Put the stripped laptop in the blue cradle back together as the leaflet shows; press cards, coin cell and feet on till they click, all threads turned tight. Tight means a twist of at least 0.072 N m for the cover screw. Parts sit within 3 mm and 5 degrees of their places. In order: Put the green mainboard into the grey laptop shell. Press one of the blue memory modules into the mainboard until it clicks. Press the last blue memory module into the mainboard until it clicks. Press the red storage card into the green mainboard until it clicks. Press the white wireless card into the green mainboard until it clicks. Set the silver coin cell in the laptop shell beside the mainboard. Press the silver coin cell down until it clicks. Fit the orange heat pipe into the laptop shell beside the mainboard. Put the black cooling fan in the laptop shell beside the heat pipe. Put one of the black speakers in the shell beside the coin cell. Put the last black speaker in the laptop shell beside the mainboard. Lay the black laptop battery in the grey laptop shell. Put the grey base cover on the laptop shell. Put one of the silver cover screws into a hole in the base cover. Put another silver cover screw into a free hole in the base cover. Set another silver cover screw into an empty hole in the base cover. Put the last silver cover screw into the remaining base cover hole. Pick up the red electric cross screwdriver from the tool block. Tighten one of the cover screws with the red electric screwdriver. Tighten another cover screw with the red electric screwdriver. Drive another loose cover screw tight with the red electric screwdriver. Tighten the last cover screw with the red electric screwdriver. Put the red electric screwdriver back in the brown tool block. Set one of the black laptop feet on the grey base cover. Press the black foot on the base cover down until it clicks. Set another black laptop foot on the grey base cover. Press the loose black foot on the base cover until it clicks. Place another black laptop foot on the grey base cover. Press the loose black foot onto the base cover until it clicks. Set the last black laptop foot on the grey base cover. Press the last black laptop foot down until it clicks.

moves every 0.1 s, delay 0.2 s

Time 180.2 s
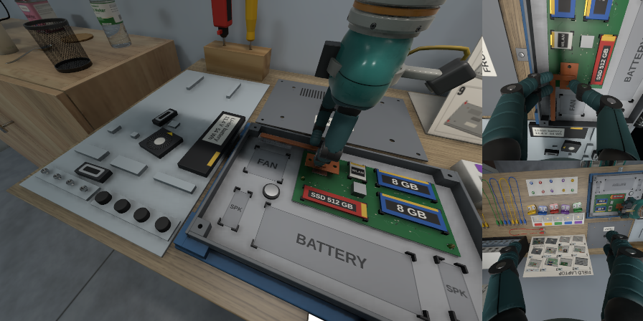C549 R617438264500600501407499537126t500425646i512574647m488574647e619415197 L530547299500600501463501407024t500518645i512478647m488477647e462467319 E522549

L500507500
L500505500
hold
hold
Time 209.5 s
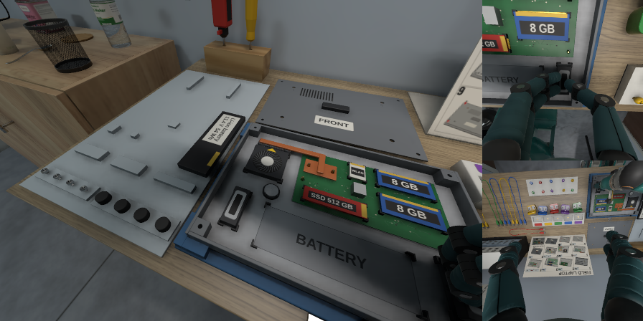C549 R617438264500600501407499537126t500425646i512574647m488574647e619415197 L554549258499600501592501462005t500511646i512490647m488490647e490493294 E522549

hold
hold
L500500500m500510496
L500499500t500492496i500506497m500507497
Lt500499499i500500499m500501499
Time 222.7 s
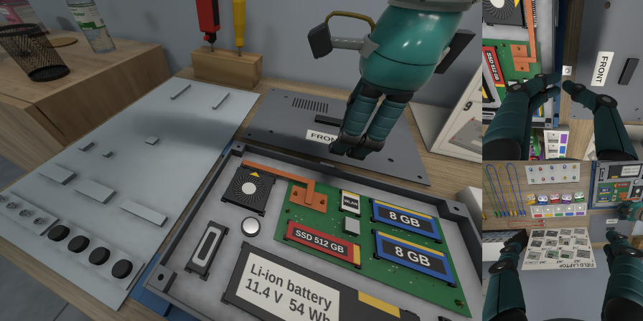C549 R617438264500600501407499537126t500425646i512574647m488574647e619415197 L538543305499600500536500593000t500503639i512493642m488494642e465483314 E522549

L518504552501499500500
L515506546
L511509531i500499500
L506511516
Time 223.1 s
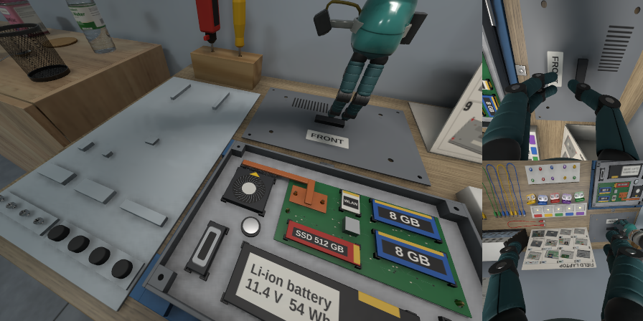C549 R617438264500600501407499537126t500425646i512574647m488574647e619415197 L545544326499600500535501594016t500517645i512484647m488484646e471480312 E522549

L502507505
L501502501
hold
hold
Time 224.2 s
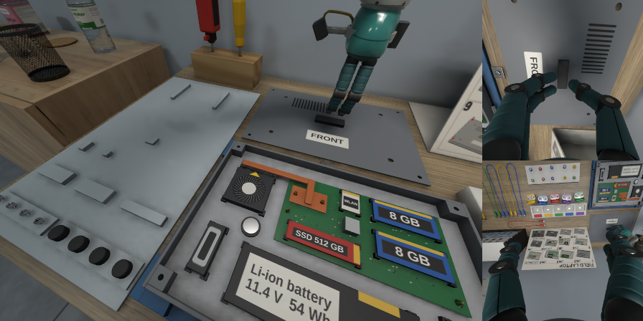C549 R617438264500600501407499537126t500425646i512574647m488574647e619415197 L547550332499600500535500594018t500518646i512483647m488483646e477482309 E522549

R500500500 L500508499
hold
hold
Lt500495500i500504500m500504500
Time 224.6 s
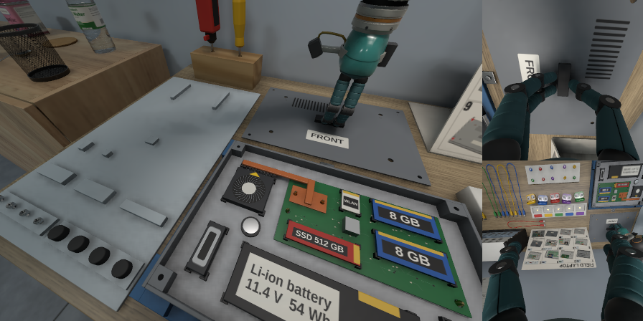C549 R617438264500600501407499537126t500425646i512574647m488574647e619415197 L547554332499600500535500594018t500518646i512483647m488483646e478484308 E522549

Li500505500
Lt500499500i500505500m500505500
Lt500502500i500505500m500505500
Lt500494498i500503499m500503499
Lt500492497i500503498
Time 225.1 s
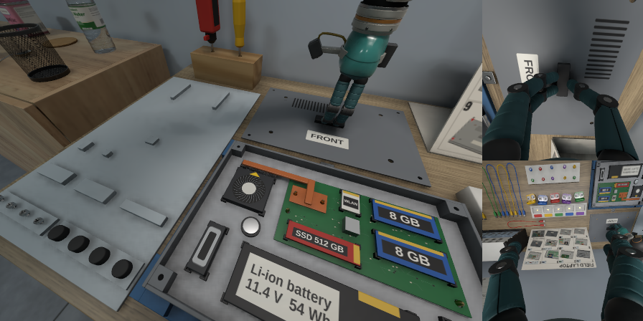C549 R617438264500600501407499537126t500425646i512574647m488574647e619415197 L547554332499600500535500594012t500516646i512487647m488487647e478483308 E522549

L500500501500501500500t500491497
Li500503499m500502499
Lt500496499i500503499m500503499
Lt500496499i500504499
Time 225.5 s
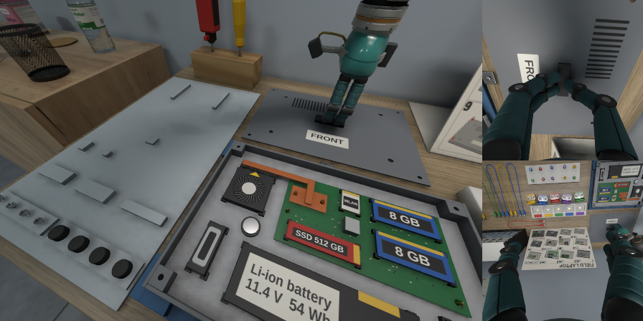C549 R617438264500600501407499537126t500425646i512574647m488574647e619415197 L547554332499600500536500593004t500510644i512489646m488489646e478483308 E522549

Lt500495498m500504499
Lt500494497i500505498
Lt500493497i500506498m500505498
L500500500t500492497
Lt500491496i500507497m500506497
hold
Lt500490495i500508497m500507497
hold
Lt500488494i500509496m500509496
hold
Lt500487494i500511496m500510496
Lt500486493i500511495
L500499500t500485492i500512495m500511495
L500493500
L500485499t500484491i500513494m500512494
L498473495
L495465487
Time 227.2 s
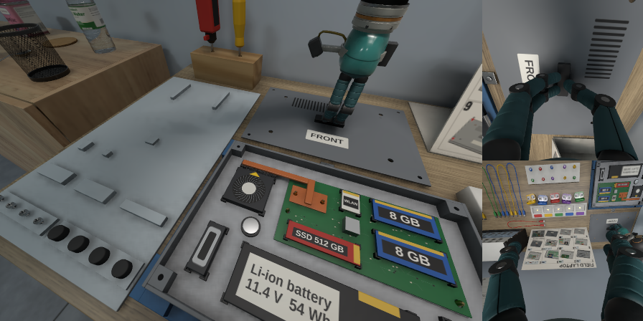C549 R617438264500600501407499537126t500425646i512574647m488574647e619415197 L547552332499600500536500593003t500510644i512489646m488489646e477482309 E522549

L489468470
L483478454
L479489446
L479496444
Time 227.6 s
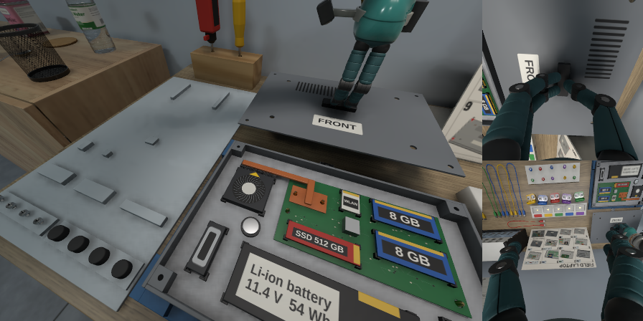C549 R617438264500600501407499537126t500425646i512574647m488574647e619415197 L544539322500600501536499593003t500510644i512489646m488489646e469478314 E522549

L479500443
L479500443
L479500443
L479500444
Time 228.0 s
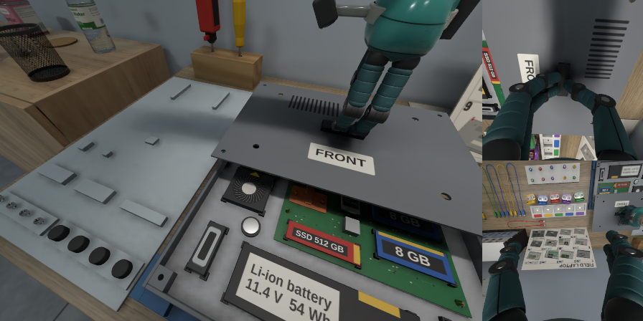C549 R617438264500600501407499537126t500425646i512574647m488574647e619415197 L535537298500600501536499593003t500510644i512489646m488489646e463482315 E522549

L481502448499501500500
L483504455
L489507470
L494509484
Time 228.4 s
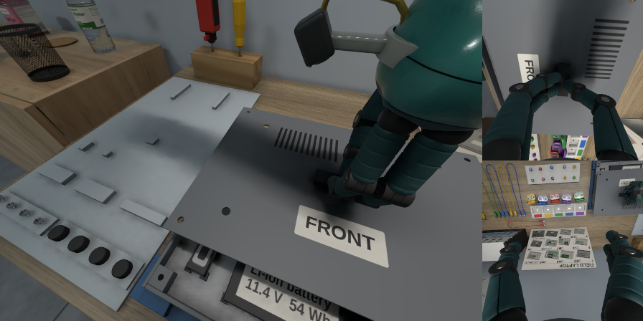C549 R617438264500600501407499537126t500425646i512574647m488574647e619415197 L527538277500600501536499593003t500510644i512489646m488489646e463485314 E522549

L498506493
hold
hold
hold
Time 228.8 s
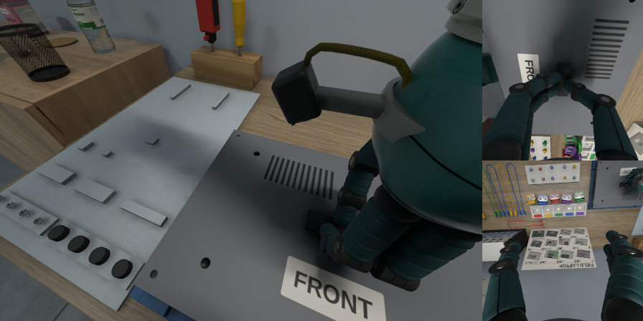C549 R617438264500600501407499537126t500425646i512574647m488574647e619415197 L524541268500600501537499593003t500510644i512489646m488489646e465489312 E522549

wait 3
L500503500
L499508500
L499509500
L500507500
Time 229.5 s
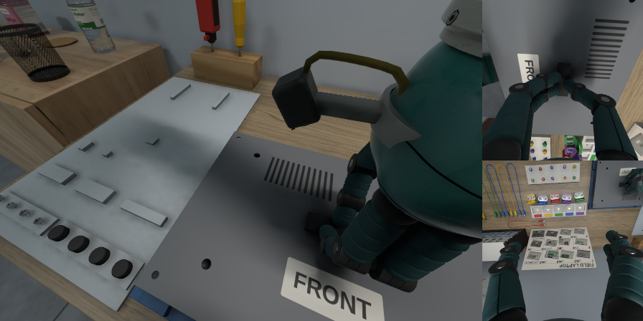C549 R617438264500600501407499537126t500425646i512574647m488574647e619415197 L524542268500600501537499593003t500510644i512489646m488489646e465489312 E522549

L500505500
L500504500
hold
hold
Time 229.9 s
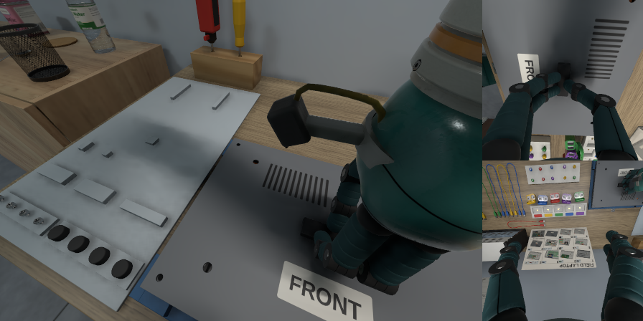C549 R617438264500600501407499537126t500425646i512574647m488574647e619415197 L524546268500600501537499593003t500510644i512489646m488489646e464491311 E522549

hold
Lt500485492i500512495m500511495
Lt500494497i500505498m500505498
L500499500t500504500i500497500m500497500
Lt500507501i500494501m500494501
Lt500508501i500493501
Li500496501
L500500500t500502501
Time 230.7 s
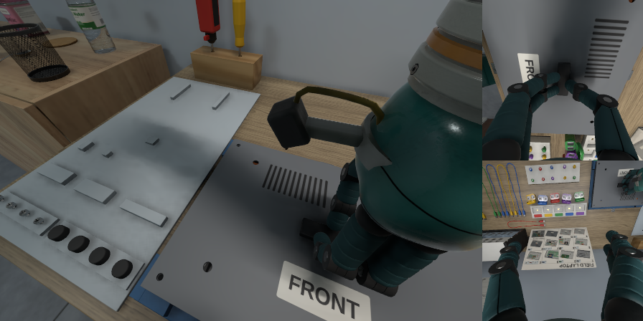C549 R617438264500600501407499537126t500425646i512574647m488574647e619415197 L524546268500600501537499593013t500515645i512485646m488485646e464491311 E522549

hold
L500499500
L500494500
L500489500
L500487500
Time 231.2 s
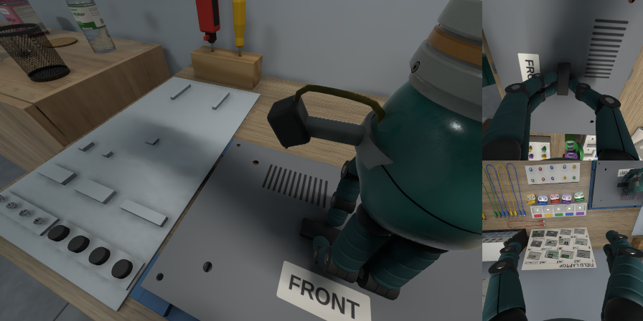C549 R617438264500600501407499537126t500425646i512574647m488574647e619415197 L524545268500600501537500593016t500517646i512484647m488484646e464491311 E522549

L500489500
L500494500
hold
hold
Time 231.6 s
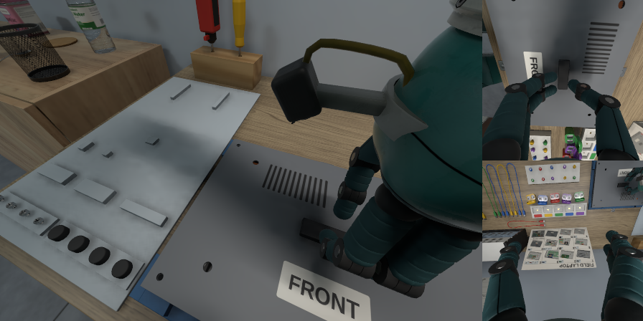C549 R617438264500600501407499537126t500425646i512574647m488574647e619415197 L524540268500600501537499593016t500517646i512484647m488484646e465489312 E522549

B499500500
B492496500
B478490500
B464485500
B455481500
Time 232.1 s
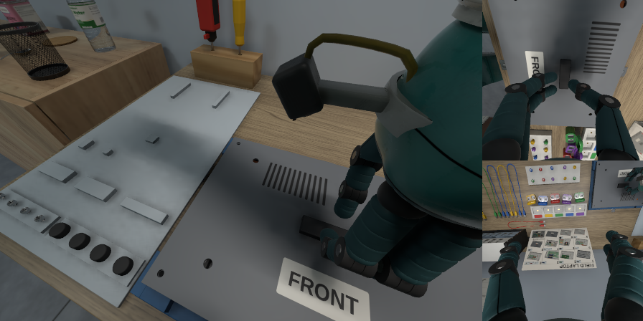C549 R617438264500600500407500537126t500425646i512574647m488574647e620414196 L524540268500600500537500593016t500517646i512484647m488484646e465488311 E522549

B452479500
B455480500
B463484500
B477489500
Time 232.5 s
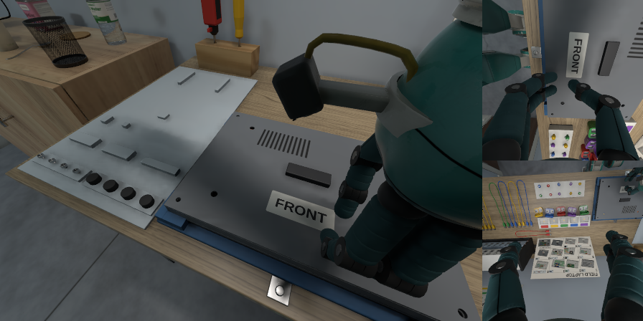C548 R617438263500600501407499537126t500425646i512574647m488574647e619415198 L524540268500600501537499593016t500517646i512484647m488484646e465489313 E522549

B491496500
hold
hold
hold
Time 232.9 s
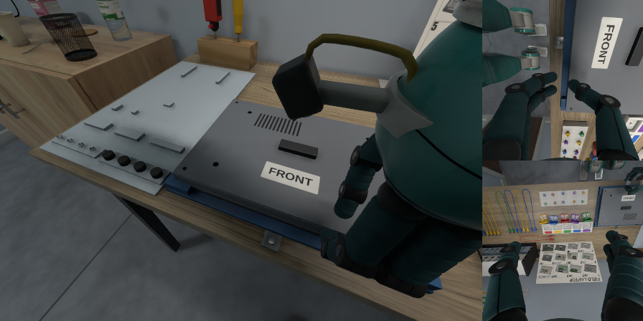C549 R617438264500600501407499537126t500425646i512574647m488574647e619415197 L524540268500600501537499593016t500517646i512484647m488484646e465489312 E522549

hold
hold
hold
hold
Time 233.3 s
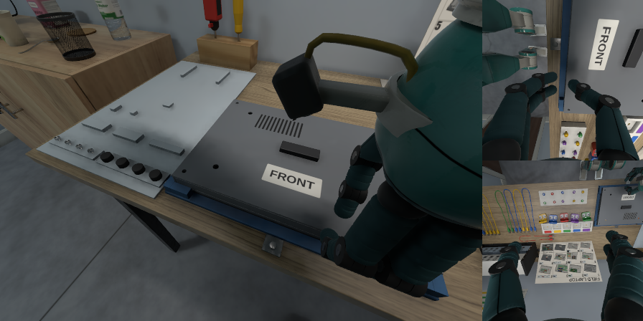C549 R617438264500600501407499537126t500425646i512574647m488574647e619415197 L524540268500600501537499593016t500517646i512484647m488484646e465489312 E522549

hold
hold
Lt500501500i500499500
Lt500510503i500490503m500490503
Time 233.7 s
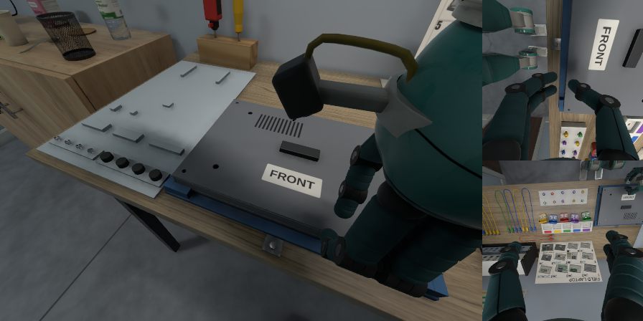C549 R617438264500600501407499537126t500425646i512574647m488574647e619415197 L524540268500600501537499593016t500517646i512484647m488484646e465489312 E522549

Lt500529505i500471505m500471505
Lt500544503i500453502m500457503
Lt500548497i500452497m500452497
Lm500466495
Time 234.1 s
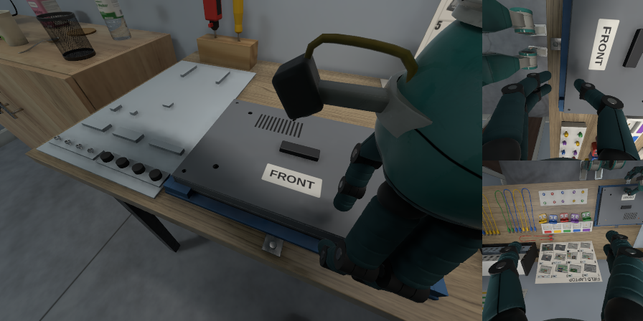C549 R617438264500600501407499537126t500425646i512574647m488574647e619415197 L524540268500600501537499593049t500534650i512468651m488468651e465489312 E522549

hold
Li500494498
hold
L499500501t500496500i500504500m500504500
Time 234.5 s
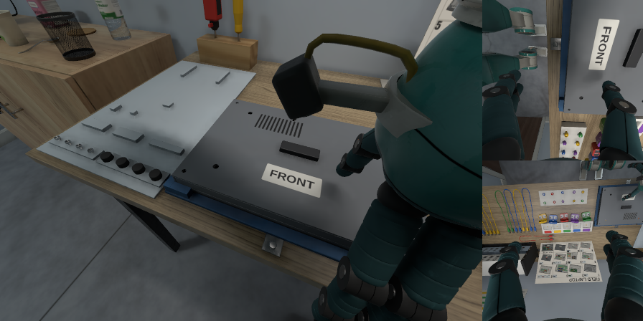C549 R617438264500600501407499537126t500425646i512574647m488574647e619415197 L524540268500600501537499593126t500574646i512428647m488428647e465489312 E522549

L493499503t500488500i500511500m500511500
L485498506i500511500m500511500
L476498510t500490499i500510499m500510499
L468499514t500493499i500510499m500510499
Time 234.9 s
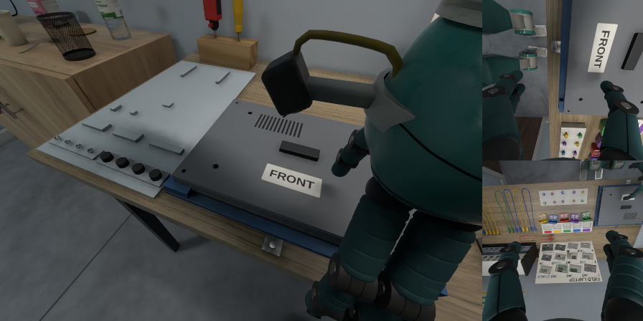C549 R617438264500600501407499537126t500425646i512574647m488574647e619415197 L522540269500600501537499593116t500567646i512434647m488434647e463489313 E522549

L461500517t500495499i500510499m500511499
L457500519499500501500t500495500i500511500m500512500
L455500520t500494500i500512498m500513498
L455500520t500493500i500513494m500513493
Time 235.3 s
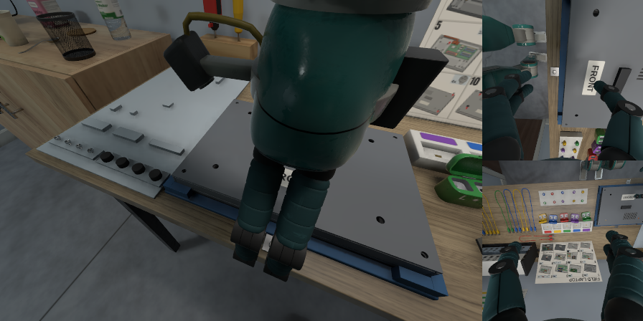C549 R617438264500600501407499537126t500425646i512574647m488574647e619415197 L505539277500600500537500593092t500557645i512448646m488448646e442487317 E522549

L455500520t500492500i500513490m500513489
L455500520t500491499i500513486m500513486
L455500520499500501500t500491496i500511489m500511490e443477488
L456500519t500491493i500510494m500510495e445473484
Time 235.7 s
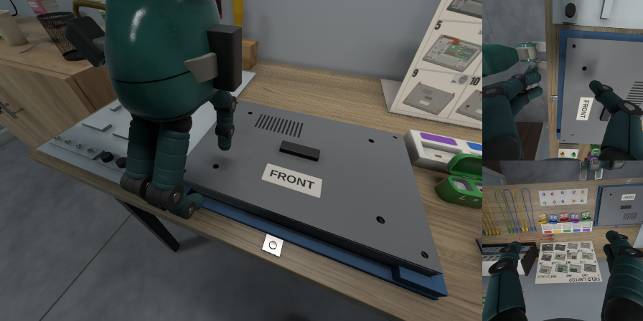C549 R617438264500600501407499537126t500425646i512574647m488574647e619415197 L485539285499600500537500593066t500549645i512465637m488466636e417481315 E522549

L456500519t500491489i500510498m500509498
L455500520t500488487i500512499m500513499
L455500520t500489491i500512500m500512500
L455500520499500501500t500491495i500510500m500507500
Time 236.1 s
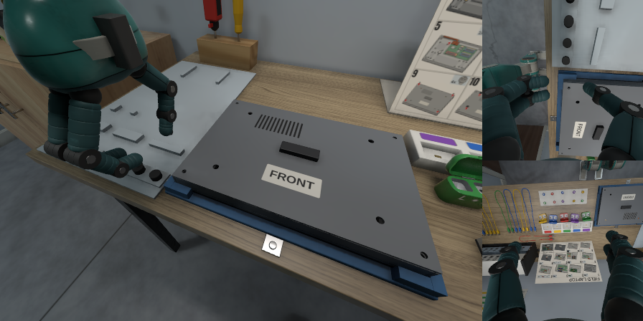C549 R617438264500600501407499537126t500425646i512574647m488574647e619415197 L467539293499600499537501593045t500538637i512475631m488476631e398472309 E522549

L456501520t500494498i500505500m500505500
L456503520t500495500i500504500m500503500
L457509519t500491500i500502500
L462516517t500495500i500501500m500501500
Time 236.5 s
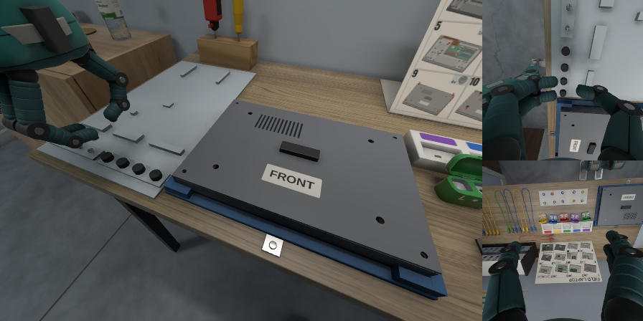C549 R617438264500600501407499537126t500425646i512574647m488574647e619415197 L445540303498600498537503593023t500526629i512486631m488486631e377455292 E522549

L474523511t500490496i500507497m500507497
L486526506t500496500i500501500m500501500
L495522503t500495500i500499500
L499515501t500497502i500497501
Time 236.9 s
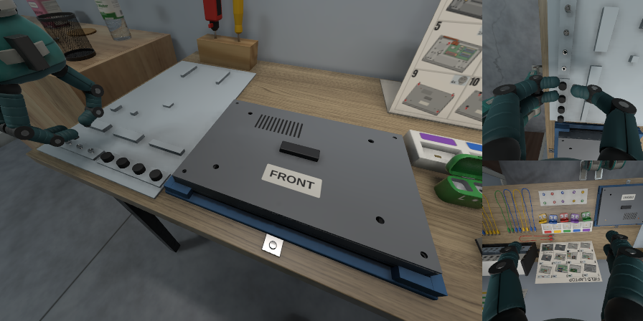C549 R617438264500600501407499537126t500425646i512574647m488574647e619415197 L433549308498600498537503593010t500517628i512490629m488490629e374453287 E522549

L501507500t500491496i500506497m500506497
Lt500498500i500499500m500499500
hold
hold
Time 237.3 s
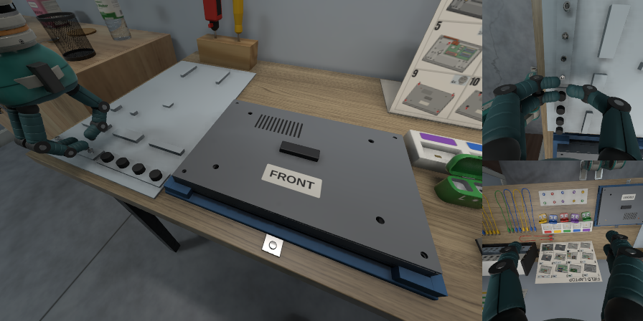C549 R617438264500600501407499537126t500425646i512574647m488574647e619415197 L432553308498600498537503593004t500512628i512490629m488491629e374455288 E522549

Li500498501
hold
hold
L499506500499500500500e502500503
L499512500
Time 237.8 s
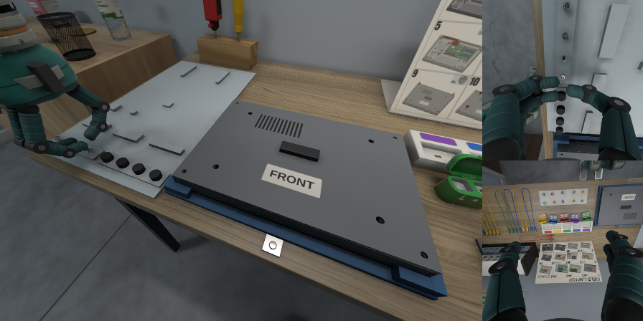C549 R617438264500600501407499537126t500425646i512574647m488574647e619415197 L433553308498600498537503593009t500513629i512488630m488488630e374455288 E522549

L499513500
L499511499
L500507500
L500505500
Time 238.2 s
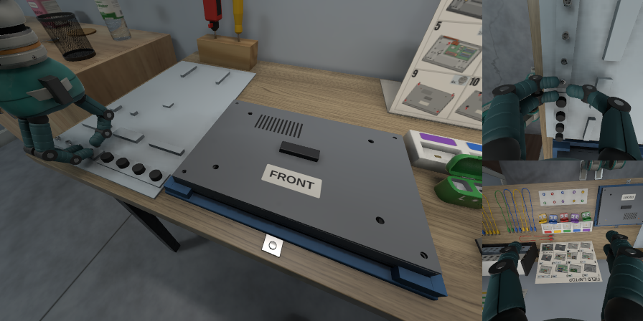C549 R617438264500600501407499537126t500425646i512574647m488574647e619415197 L432557308498600497537504593009t500514629i512488630m488488630e375457289 E522549

hold
hold
hold
hold
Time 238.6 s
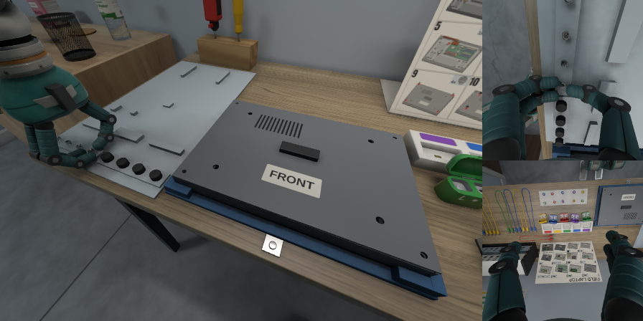C549 R617438264500600501407499537126t500425646i512574647m488574647e619415197 L432559308498600497537503593009t500513629i512488630m488488630e375459290 E522549

hold
L500501500500501500500
hold
hold
Lt500500501
hold
hold
Lt500501501
hold
L500501500
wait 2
L500498500
L500496501
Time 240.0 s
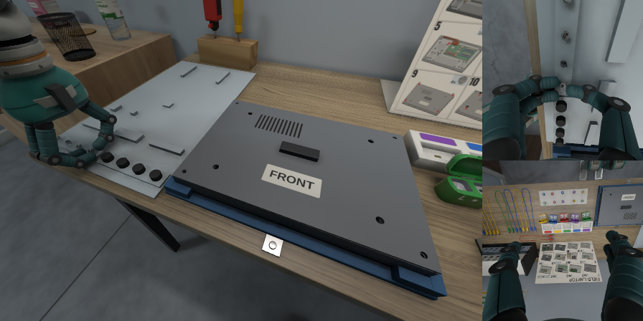C549 R617438264500600501407499537126t500425646i512574647m488574647e619415197 L432559308498600497538503592009t500513629i512488630m488488630e375459290 E522549

hold
hold
L500499500
hold
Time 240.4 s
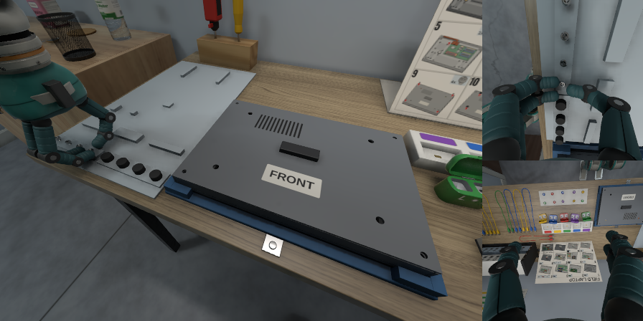C549 R617438264500600501407499537126t500425646i512574647m488574647e619415197 L432558308498600497538503592009t500514630i512488630m488488630e375458290 E522549

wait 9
L501499499
hold
hold
hold
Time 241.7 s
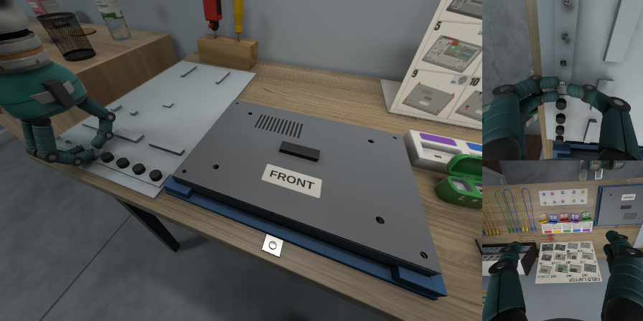C549 R617438264500600501407499537126t500425646i512574647m488574647e619415197 L432558308498600497538504592009t500514630i512488630m488488630e375458290 E522549

hold
hold
hold
L499500500
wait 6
Lt500495499i500505500m500505500
hold
Lt500495500
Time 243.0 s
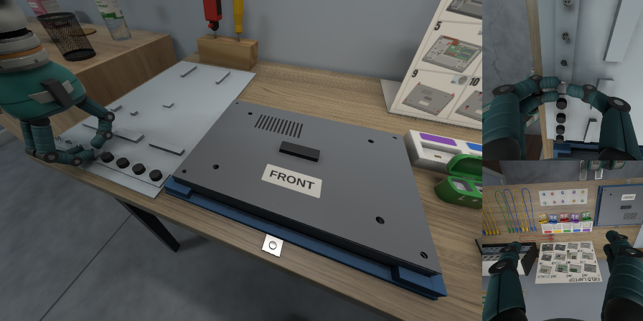C549 R617438264500600501407499537126t500425646i512574647m488574647e619415197 L432558308498600497538503592009t500514630i512488630m488488630e375458289 E522549

Lt500496500i500505500m500505500
Lt500500499i500501500m500500499
Lt500500498i500502498m500500499
hold
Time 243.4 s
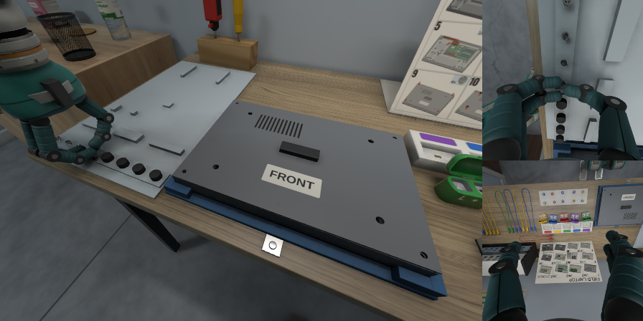C549 R617438264500600501407499537126t500425646i512574647m488574647e619415197 L432558308498600497538503592000t500510630i512491632m488493630e375458290 E522549

L500500501t500498499i500504498m500501500
L500499501i500503499
L500498500
hold
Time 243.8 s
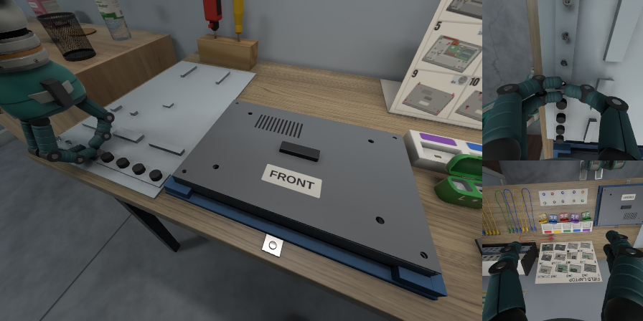C549 R617438264500600501407499537126t500425646i512574647m488574647e619415197 L432558308498600497538504592001t500510629i512491631m488493629e375458290 E522549

hold
hold
hold
hold
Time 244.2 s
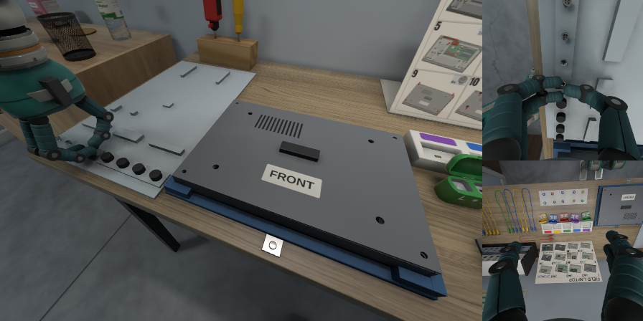C549 R617438264500600501407499537126t500425646i512574647m488574647e619415197 L432557308498600497538503592000t500510629i512491631m488494630e375458289 E522549

hold
L500495500
L500489500
L502479500
L506470499
L521466497
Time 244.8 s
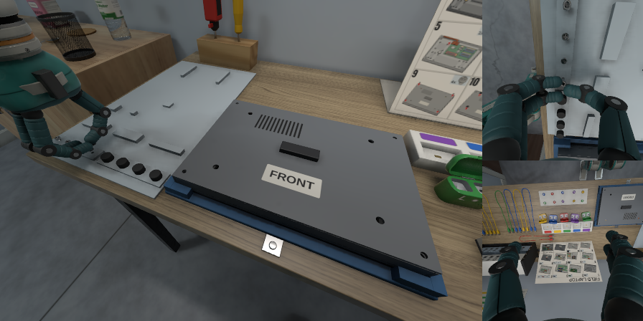C549 R617438264500600501407499537126t500425646i512574647m488574647e619415197 L432552308498600497538503592000t500510629i512491631m488494630e374454288 E522549

L538468495500499500500
L551480492
L557493489
L559500482e546537541
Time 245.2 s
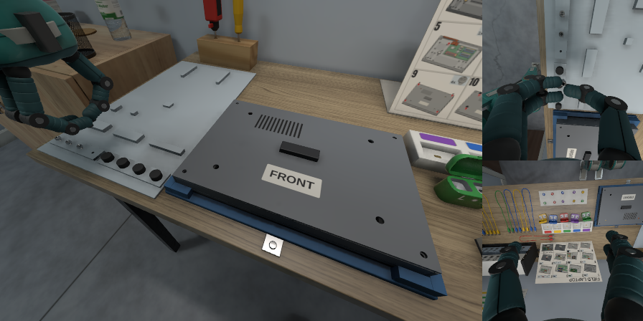C549 R617438264500600501407499537126t500425646i512574647m488574647e619415197 L447540306498600498537503593000t500510629i512491631m488494630e379457295 E522549

L557501476501500500500
L551503473
L543506474
L528512482
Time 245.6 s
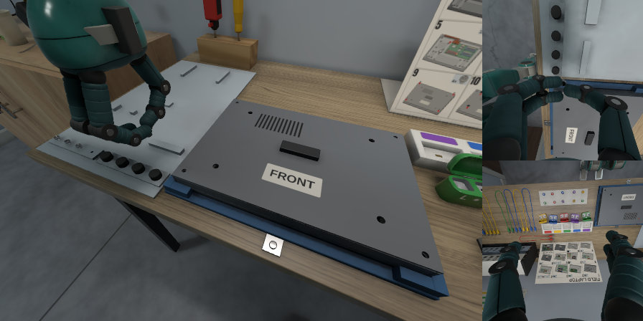C549 R617438264500600501407500537126t500425646i512574647m488574647e619415197 L469539298498600498537503593000t500510629i512491631m488494630e395468308 E522549

L513514492
L504510497
hold
hold
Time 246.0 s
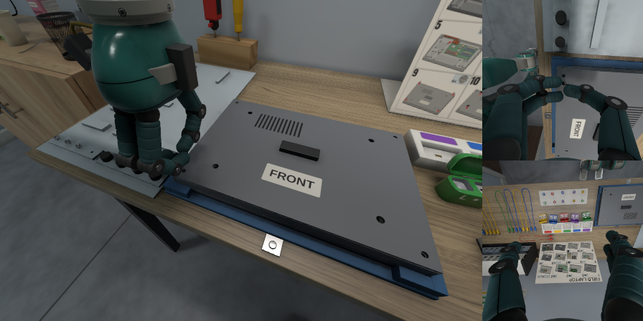C549 R617438264500600501407499537126t500425646i512574647m488574647e619415197 L480544291498600498537503593000t500510629i512491631m488494630e410480313 E522549

hold
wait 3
L500506501
L500511502
L500511501499500500500
